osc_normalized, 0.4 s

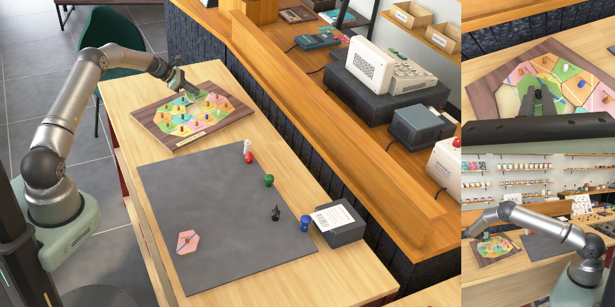R 801 -1 88, 44 -65 -62, -82 -57 0, 10. Base. Camera -535 -923 1134, 66 37 -65, 50 -87 1

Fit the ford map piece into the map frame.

[0.357, 0.149, -0.101, 0.003, -0.007, 0.171, 0.99, 0.000, 0.000, 0.000]
